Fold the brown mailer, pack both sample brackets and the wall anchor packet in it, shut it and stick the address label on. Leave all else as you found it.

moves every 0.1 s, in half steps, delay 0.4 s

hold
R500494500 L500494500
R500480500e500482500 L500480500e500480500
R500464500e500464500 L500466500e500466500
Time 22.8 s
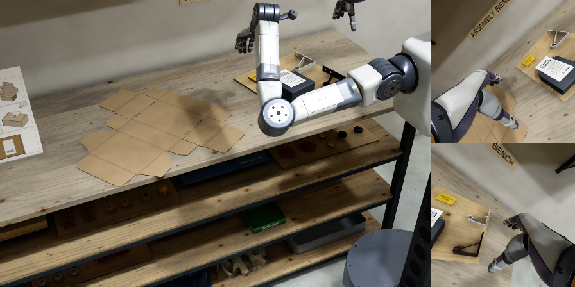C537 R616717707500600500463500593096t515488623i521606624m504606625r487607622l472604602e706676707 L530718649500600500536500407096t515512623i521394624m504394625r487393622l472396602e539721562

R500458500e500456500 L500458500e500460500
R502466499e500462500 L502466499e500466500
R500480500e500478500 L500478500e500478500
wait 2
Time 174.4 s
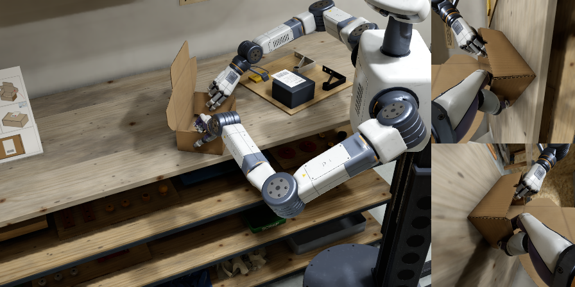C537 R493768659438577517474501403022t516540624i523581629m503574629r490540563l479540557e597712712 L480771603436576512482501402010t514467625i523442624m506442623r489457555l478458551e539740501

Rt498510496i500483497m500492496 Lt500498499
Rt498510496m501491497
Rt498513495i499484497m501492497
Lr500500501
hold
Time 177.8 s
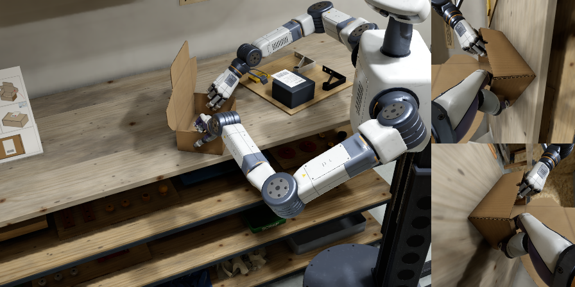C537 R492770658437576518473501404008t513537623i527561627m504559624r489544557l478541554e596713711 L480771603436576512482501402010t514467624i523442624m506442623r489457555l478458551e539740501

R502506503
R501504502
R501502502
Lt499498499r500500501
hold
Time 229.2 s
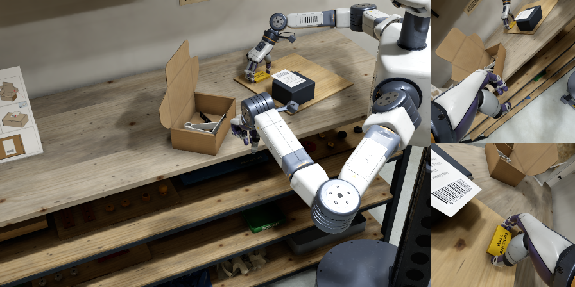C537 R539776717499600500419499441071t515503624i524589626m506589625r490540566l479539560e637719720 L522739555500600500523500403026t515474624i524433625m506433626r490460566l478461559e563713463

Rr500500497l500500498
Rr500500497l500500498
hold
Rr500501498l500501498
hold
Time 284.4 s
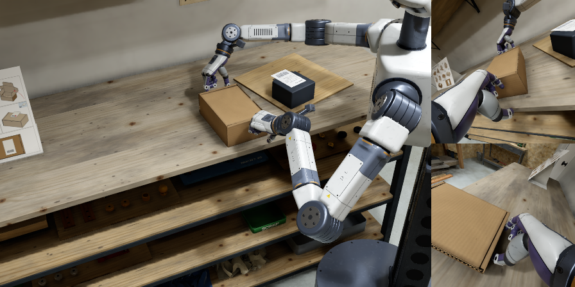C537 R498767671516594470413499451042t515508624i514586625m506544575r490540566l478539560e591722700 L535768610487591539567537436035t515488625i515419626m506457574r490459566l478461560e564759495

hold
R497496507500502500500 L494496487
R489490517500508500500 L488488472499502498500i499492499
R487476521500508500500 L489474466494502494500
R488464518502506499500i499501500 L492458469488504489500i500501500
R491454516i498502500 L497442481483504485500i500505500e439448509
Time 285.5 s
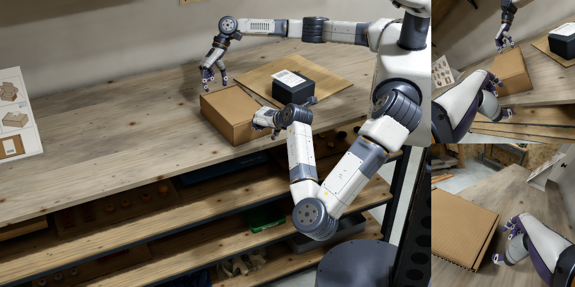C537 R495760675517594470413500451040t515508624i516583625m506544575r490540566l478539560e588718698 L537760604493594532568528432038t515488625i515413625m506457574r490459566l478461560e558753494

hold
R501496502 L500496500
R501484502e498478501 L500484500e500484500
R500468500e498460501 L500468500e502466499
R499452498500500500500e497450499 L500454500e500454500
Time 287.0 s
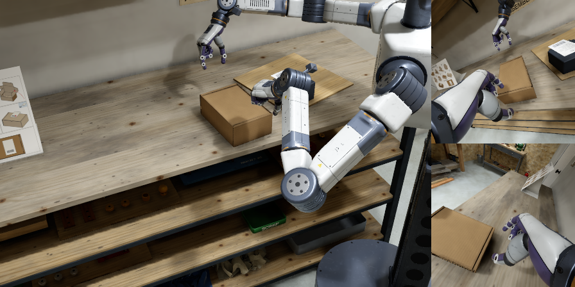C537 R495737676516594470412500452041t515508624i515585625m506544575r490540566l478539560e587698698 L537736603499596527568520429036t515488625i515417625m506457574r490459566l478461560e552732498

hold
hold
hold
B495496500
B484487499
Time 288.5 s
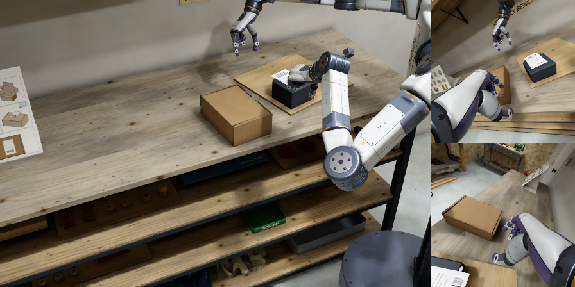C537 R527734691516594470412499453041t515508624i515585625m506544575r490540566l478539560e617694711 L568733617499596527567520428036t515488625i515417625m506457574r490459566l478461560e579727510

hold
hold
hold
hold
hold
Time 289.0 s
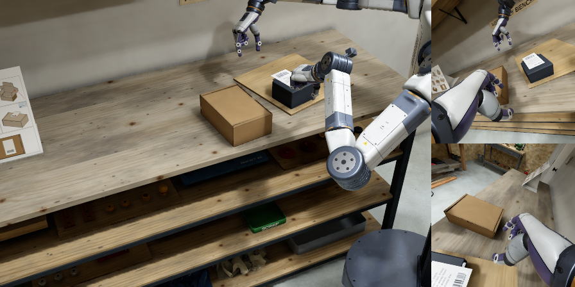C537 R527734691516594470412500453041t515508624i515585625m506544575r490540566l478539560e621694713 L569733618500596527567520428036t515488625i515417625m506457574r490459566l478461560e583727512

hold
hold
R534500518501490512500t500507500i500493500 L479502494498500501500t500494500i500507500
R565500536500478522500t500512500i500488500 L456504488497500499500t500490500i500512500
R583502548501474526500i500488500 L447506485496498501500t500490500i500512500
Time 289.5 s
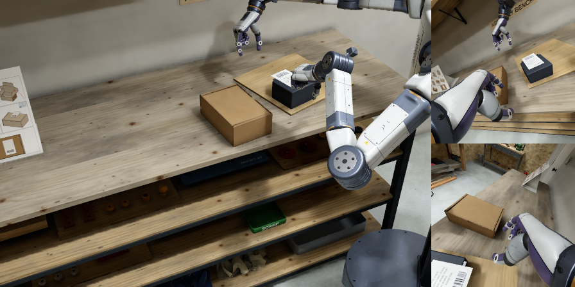C537 R528734692516594470412500453041t515508624i515585625m506544575r490540566l478539560e621694713 L569733618500596527567520428036t515488625i515417625m506457574r490459566l478461560e583727512

R583502548499474527500t500510500i500488500 L448506487496498501500t500490500i500512500
R582502547498472526500t500509500i500495500 L447506485497498499500t500490500i501512500
R580502545499472524500i500495500 L446506483496498498500t500490500i501512500
R580502545499472524500i500496500 L446506483494500499500t500489500i501506500
R580504545499474527500t501501499i500496499m500500499l501500499e577502528 L444506484496500501500t500496500i500505500
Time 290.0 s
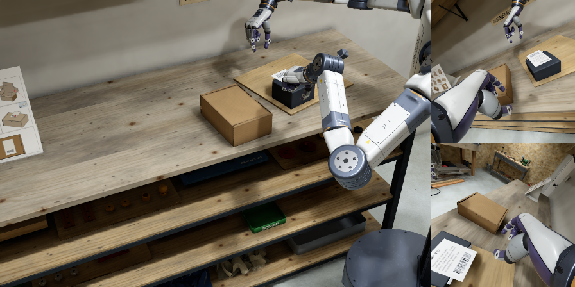C537 R540734699506596472420488441025t515519624i515574625m506544575r490540566l478539560e633698721 L561734616499597525567519428021t515479625i515429625m506457574r490459566l478461560e583725510

R577508543494476528500t501509498i501489498m500500498r500500498l501500498 L445506486496498501500t500495500i500502500
R568514537491478526500t500504499i500496499m500500499r500500499l500500499 L447506485496498501500t500495498i501507498r500500499l500500499
R549522527483482526500t501509498i501492498m500500498r500500498l500500498 L447506485496498501500t500499499i500501499r500501500
R530530516477488523500t500496501i499505501m500500501r500500501l500500501 L445508486t500499500i500499500l501500500
R513536506471494522500 L445508486497498499500
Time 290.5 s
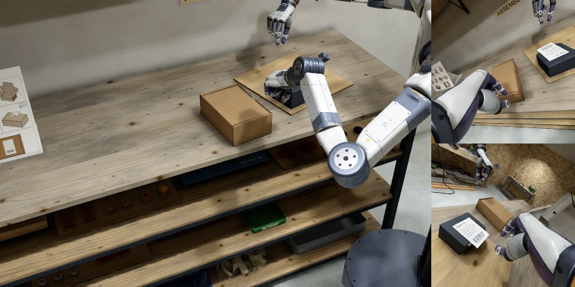C537 R560735710490595471442471424012t515527624i515566625m506544574r490540566l479539560e654701730 L547736612500598521568516428002t515466625i516442626m506457574r490459566l478461560e581722508

R503538498467498519500 L447508485494498499500
R497544492466500518500 L447506485
R492550488466500518500 L447506485496500501500
R490556485469500518500e468566456 L446506483496500501500
R491560482468500517500e458572444 L446506483496498501500
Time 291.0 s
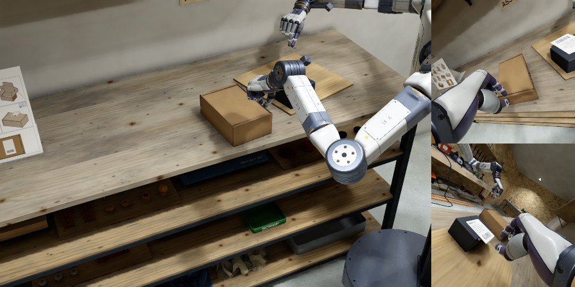C537 R569741714473584453459446427010t515529624i515564625m506544574r490540566l479539559e664707730 L533738608500598518569513429000t515464624i516443625m506457574r490460566l479461560e579719508

R489566481468500517500e444562441 L447506485496498501500
R489562481469500516500 L451506487
R493540486481500511500 L468504492497500499500
L488502496
hold
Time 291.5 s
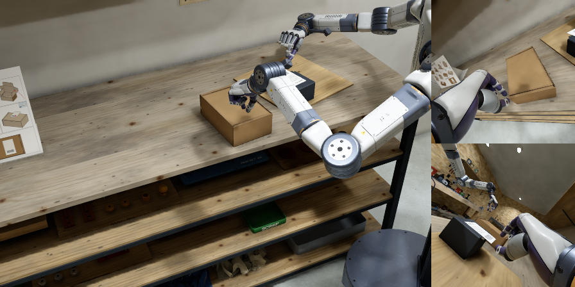C537 R567754710461561431470421447011t515528624i515565625m506544574r490540566l479539560e658723720 L519739604500599514570510429000t515463624i516443625m506457574r490460566l479461560e576717511

hold
hold
R490502485
R481504467e500518486
R478506460
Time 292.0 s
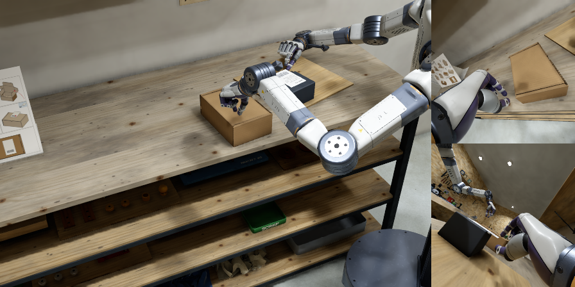C537 R566760707457550424476413457011t515528624i515565625m506544574r490540566l479539560e649729713 L514740602500599512570508429000t515463624i516443625m506457574r490460566l479461560e574715513

R480504463
R483502468
R485502474
R486502476
R487500477
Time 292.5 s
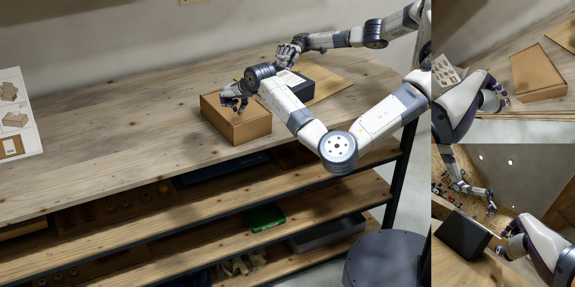C537 R562761701458550424476413456011t515528624i515565625m506544574r490540566l479539560e649731710 L513740602500599512570508429000t515463624i516443625m506457574r490460566l479461560e574715513

R493500486
hold
hold
hold
Rt500505500i500496500
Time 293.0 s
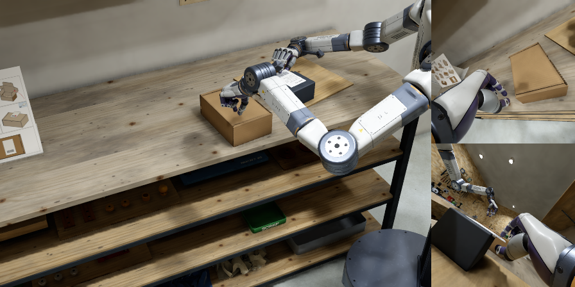C537 R558761695458550424476413456011t515528624i515565625m506544574r490540566l479539560e649734708 L513740602500599512570508429000t515463624i516443625m506457574r490460566l479461560e574715513

hold
R500498500i500496500
Rt499504500i500496500
Ri500496500
Rt500503500i501496500
Rt500504500i500495500
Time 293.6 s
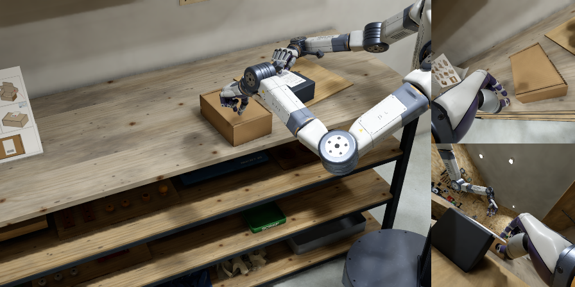C537 R559761695458550424476413457006t515532624i515562625m506544574r490540566l479539560e649734708 L513740602500599512570508429000t515463624i516443625m506457574r490460566l479461560e574715513

Rt500504500i500501500
Rt500504500
Rt500504500i500501499
Rt500504500
Rt500501499i500498499
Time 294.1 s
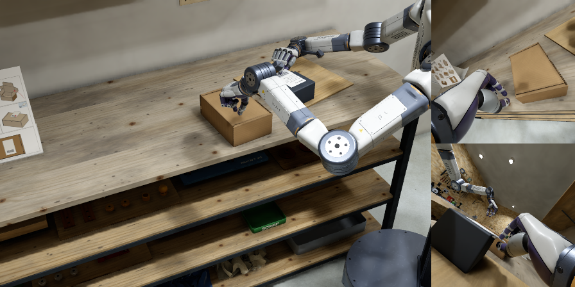C537 R559761695458550424476413457000t515537624i516558626m506544574r490540566l479539560e649734708 L514740602500599512570508429000t515463624i516443625m506457574r490460566l479461560e574715513

Rt501505498i501492498m500500499r500500499l500500499
Rt501510496i502487496m500500497r500500497l500500497
Rt501512495i502487495l501500497
Rm500500497r500500497
Ri502488496m500500497r500500497l501501498
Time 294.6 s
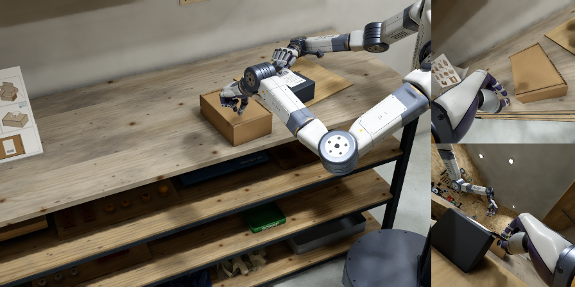C537 R559761695458550424476413457000t515541624i516559625m506544574r490540566l479539560e649734708 L513740602500599512570508429000t515463624i516443625m506457574r490460566l479461560e574715513

Rm500500497l500500498
R500500500t501509497m500500497r500500497l500500498
Rm500500497r500500497l500500498
Rm500500497l500501498
R500500500
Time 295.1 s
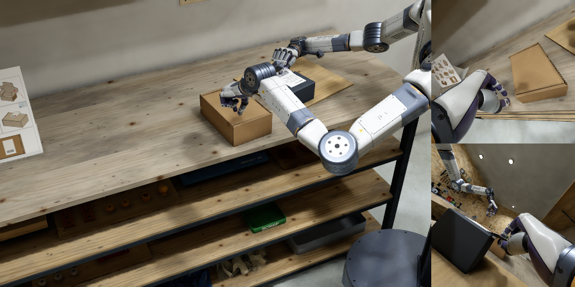C537 R558761694458550424476413457000t515543623i516557625m506544570r490540561l479540556e649734708 L513740602500599512570508429000t515463624i516443625m506457574r490460566l479461560e574715513

Rm500500497r500501498l500501498
hold
R500494500
R500484500m500501498r499501499l500501499
R500476500
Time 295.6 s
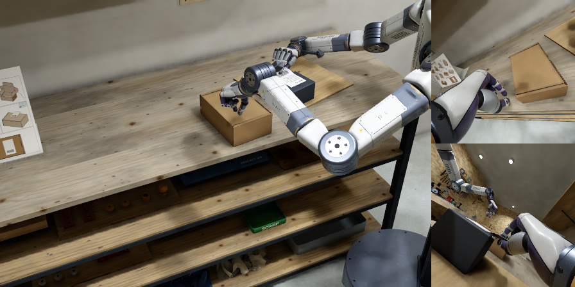C537 R558761694458550424476413457000t515543623i516556625m506544566r490540558l479541553e649734708 L514740602500599512570508429000t515463624i516443625m506457574r490460566l479461560e574715513

R499474503
R499472503t502511496i502489496r500502499
R499470503
R500464500
R500454500e514488517
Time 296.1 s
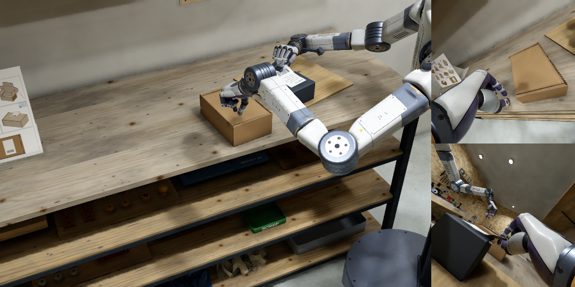C537 R559757694458550424476413456000t515543623i516555625m506546563r490542556l478542551e650734709 L514740602500599512570509429000t515463624i516443625m506457574r490460566l479461560e574715513

R500450500e513490516
R500448500e510498508
R500450500e509502503
R500448500
R500458500
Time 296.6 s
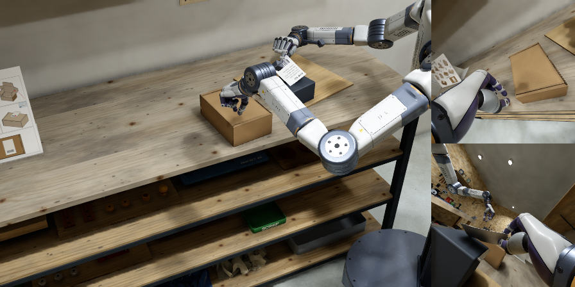C537 R558748695458550424475413456000t515544623i517554625m506546562r490543555l478542551e654732712 L513740602500599512570508429000t515463624i516443625m506457574r490460566l479461560e574715513

R500480500
hold
hold
hold
hold
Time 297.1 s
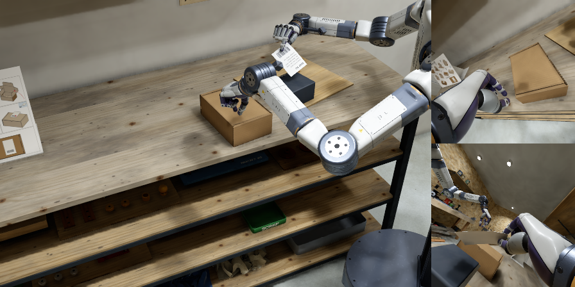C537 R558736695458550425475414456000t515544623i517554625m506546562r490543555l478542551e656731714 L514740602500599512570508429000t515463624i516443625m506457574r490460566l479461560e574716513

R491496482498516501500 L498500501502500499500
R479490466498530504500
R476488456498538504500 L498500501503500498500
R476486456498540504500 L498498501503500498500
R476490456498542504500e547528481 L498500501503500498500
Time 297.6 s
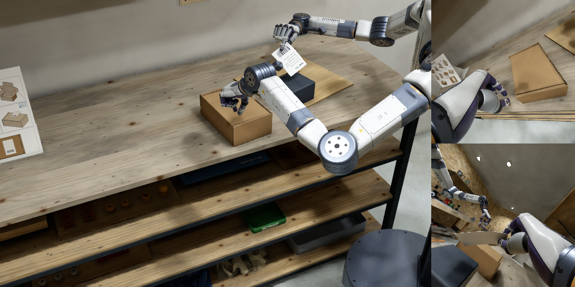C537 R558736694457550425475413457000t515544623i517554625m506546562r490543555l478542551e656731714 L513740602500599512570508429000t515463624i516443625m506457574r490460566l479461560e574715513

R474490457499542506500 L499500503
R473494456499540506500 L499500503502500496500
R473496456499540506500 L498500504502500496500
R474498455499540503500 L497500502502500496500
R474500455499540503500t502509497 L497500502503500498500
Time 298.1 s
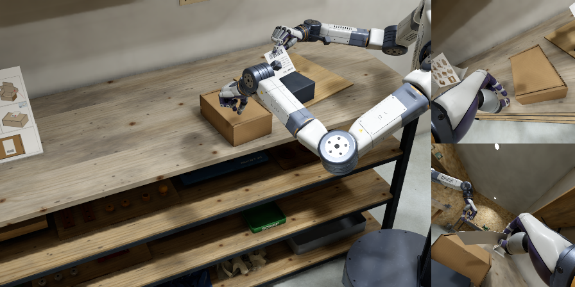C537 R551733684433547443465412469000t515544623i517554625m506546562r490543555l478542551e668738710 L513740603502599515570509429000t515463624i516443625m506457574r490460566l479461560e574716513

R473500456499540506500
R473500456501540504500 L499500503503500498500
R472500454501540504500e475508488
R471500457501540504500e465512476 L497500502502500496500
R470502455501540504500e459524453
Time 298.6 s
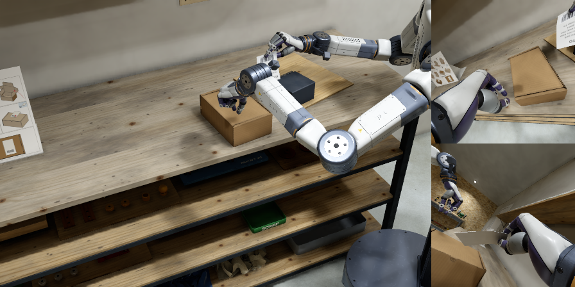C537 R543732674416544470459410483000t515544623i517554625m506546562r490543555l478542551e673745702 L513740604505598517570509429000t515463624i516443625m506457574r490460566l479461560e574716514

R470498455502540503500e456532431 L498500501503500498500
R471502452502540503500e455538407 L498502501503500498500
R470506455502540503500 L498500501503500498500
R469512453502540503500e451526398
R467516455502540503500e443510415 L498500501502502496500
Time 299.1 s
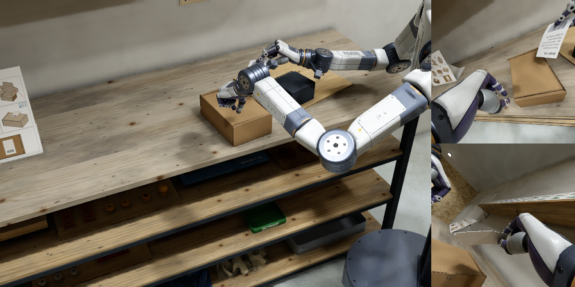C537 R535732663409541502459409497000t516544623i517555625m506546562r490543555l478542551e666749696 L512740604507598519570508429000t515463624i516443625m506457574r490460566l479461560e574716515

R468518456504540502500e440500420 L497500502
R467520455504540502500i502488495e440494410 L497500502503500498500
R466522453502540503500e436486411 L499500503503500498500
R470520455502536503500e431474428 L498500501
R481512472503524501500e453478462
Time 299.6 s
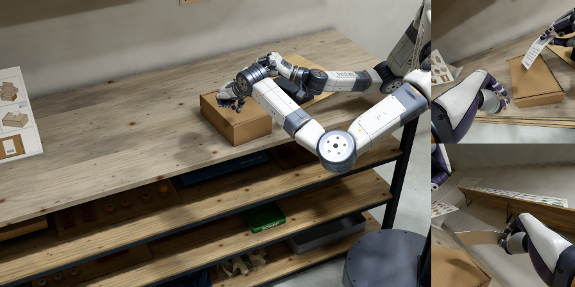C537 R527734653414538534463407509000t516544623i517555625m506546562r490543555l478542551e653756672 L512740605510597521570508429000t515463624i516443625m506457574r490460566l479461560e574716515

hold
hold
hold
hold
R495514496501498502500e492494513 L498504511
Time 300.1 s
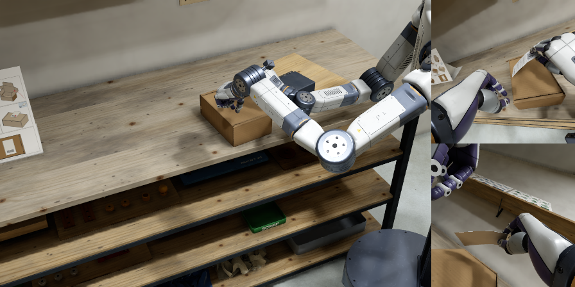C537 R521738644427535558469406517000t516544623i517554624m506546562r490543555l478542551e637752654 L511740605511597523570509429000t515463624i516443625m506457574r490460566l479461560e574716516

R492526496504498502500e484490523 L496508527
R492530498504498502500e483490521 L496508537
R493530500503498501500e487492516 L496508537
R498526501e493494514 L496506534
R506522501501498502500e499496513 L496506529
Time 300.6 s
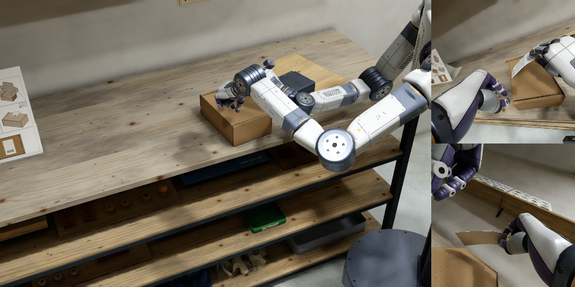C537 R520740644426534558469406516000t516544623i517554624m506546562r490543555l478542551e636752654 L512740607511597523570509429000t515463624i516443625m506457574r490460566l479461560e574716517

R508522502e504500509 L495506532
R508522504 L496508534500498500500
R508524504502500499500 L497508536
R508522504 L494508535
L490514543
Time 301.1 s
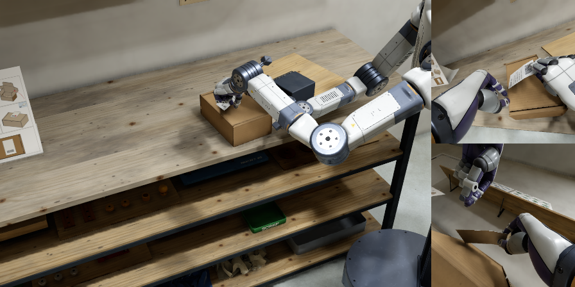C537 R520747644425532558470405513000t516544623i517554624m506546562r490543555l478542551e634750659 L510742616511597522570508429000t515463624i516443625m506457574r490460566l479461560e571717524

R501504502 L484522552
L480526557
L482526555
L486530543
L490532528
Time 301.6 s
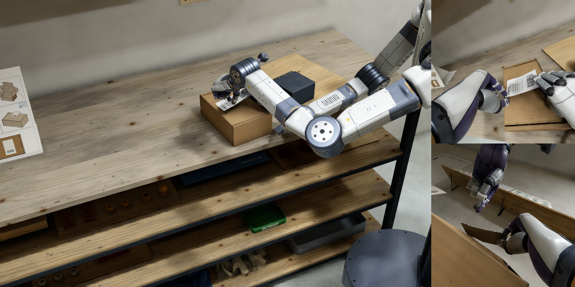C537 R522752645425531558470405512000t516544623i517554624m506546562r490543555l478542551e635750659 L509745626511597523570508429000t515463624i516443625m506457574r490460566l479461560e570717533

L494530513
L499528506
L501528502
L502526499
hold
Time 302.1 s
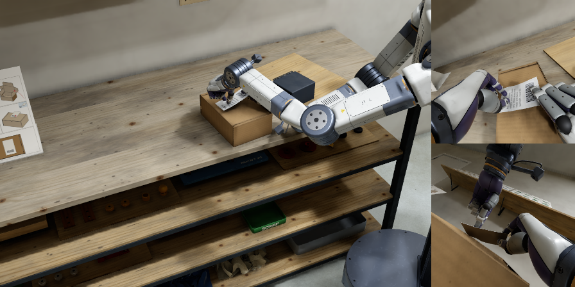C537 R522752645425532558470405513000t516544623i517554624m506546562r490543555l478542551e635750659 L505753637511597522570508429000t515463624i516443625m506457574r490460566l479461560e569717546

Rt503510496 Lt499501500
L499510498
hold
Lt498503501
Rt502505498i501494498
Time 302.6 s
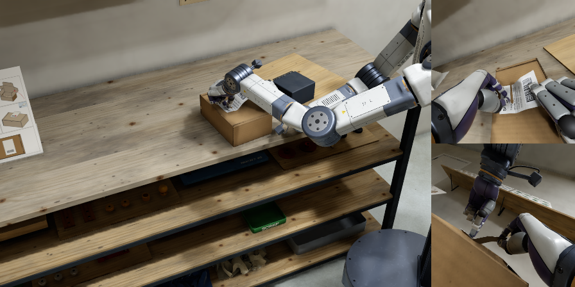C537 R522752645425531558470405513000t515543624i517554624m506546562r490543555l478542551e635750659 L505757637511597523570509430000t516462624i516443625m506457574r490460566l479461560e570719548

R498498501t500501500i500501500 Lt497503501
Rt500498500i500502500 Lt497504501
R498498501t500496500i499504500
R499498503t500490500i499508500m500500502r500499502l500499501
Rt500488500i499507501m500497504r500498506l501498505 Lt497505501
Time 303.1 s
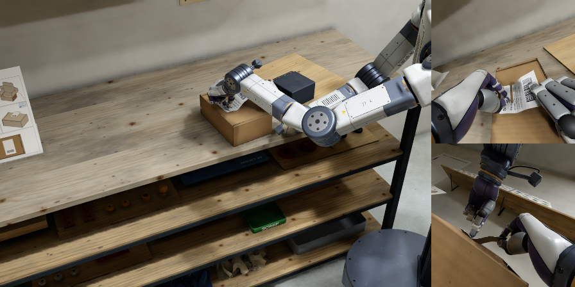C537 R522752645425531558470405512000t516543624i517554624m506546562r490543555l478542551e635750659 L505757637511597523570509430000t516462624i516443625m506457574r490460566l479461560e570719547

R498498501499500498500t499489500i499504501m500497506r500499504l500498503
Rt500492501i499501501m500499505r500497504l501498506 L499510498t496505501
R503498501497500499500t500495500i499500500m500500504r500499505
R513500506 Lt496505501
R522500512t501500500m500500502r500501503l500500502
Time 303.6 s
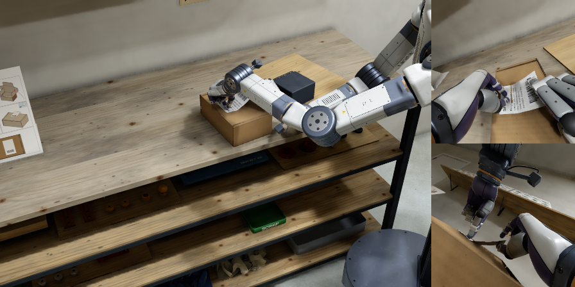C537 R522751645425532558470405513006t515532624i516562625m506544565r490541559l478540554e635750660 L505757638511597523570509430000t516462624i516443625m506457574r490460566l479461560e570719548

R526502517t499502500m500500502r500500502 Lt496506501
R527500518499502498500t496505500m500500502 Lt496505501
R528500520t494506499m500500502
R537492519499502498500t493506499m500500502
R550478517496502498500t493506499e540514528 Lt498502500
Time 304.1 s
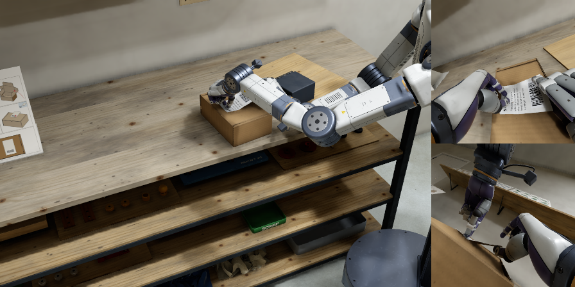C537 R525750646425533557470406514014t519524625i515563625m507543570r490540565l479539559e638752661 L505757638511597523570509430000t516463624i516443625m506457574r490460566l479461560e570719548

R562464514492504496500m500501502e547514527 Lt499501500
R565458512492504496500t499503500 Lt499500500
R552466509492504496500
R527482504496502498500 Lt500500501
Rt501500500
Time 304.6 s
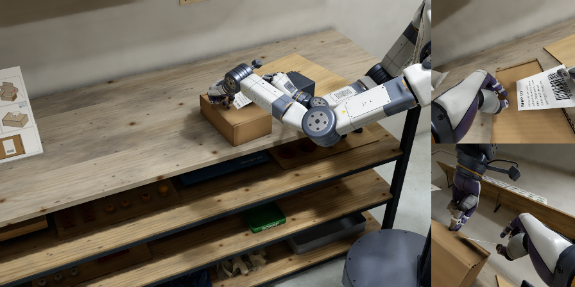C537 R535747650426535557468407517007t513531624i515563625m507543573r490540566l478539559e646755666 L505757637511597523570509430000t513465624i516443625m506457574r490460566l479461560e570719548

Rt502499500 Lt501500500
Rt502498500 Lt501500500
hold
Rt501498500
R496502501t501499501 Lt501499500
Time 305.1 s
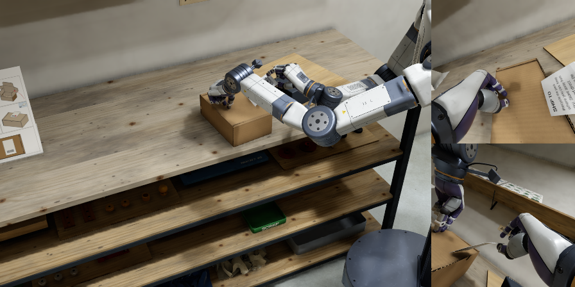C537 R545741652428540557467408521005t513533624i515563625m507544574r490540566l478539559e654757669 L505757637511597523570509430000t514464625i516443625m506457574r490460566l479461560e570719547

R494504502t501499501
hold
Rt501500500
hold
Lt501498499
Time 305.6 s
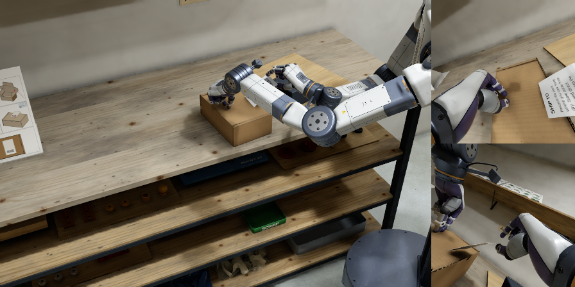C537 R544742652428539557467408521008t515530624i515563625m507544574r490540566l478539559e653757669 L505757637511597523570509430000t515464625i516443625m506457574r490460566l479461560e570719547

hold
hold
hold
hold
Rt499500499 Lt500499500
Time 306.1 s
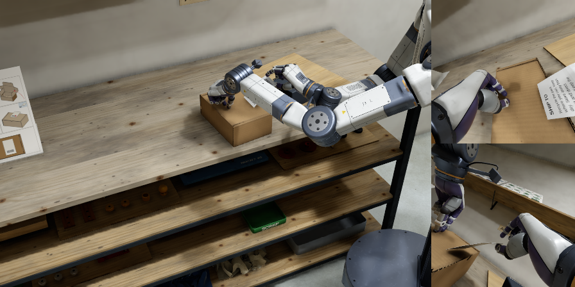C537 R544742652428539557467408521008t516530625i515563625m507544574r490540566l478539559e653757669 L505757637511597523570508430000t515464624i516443625m506457574r490460566l479461560e570719547

R496500501 L498508501
R478492496499498498500 L499500496501504497500
R457484493497496499500 L500492493502508496500
R442484488497494499500 L498482489503508493500t500500501
R440490485500494500500 L498476487503508493500t500501500
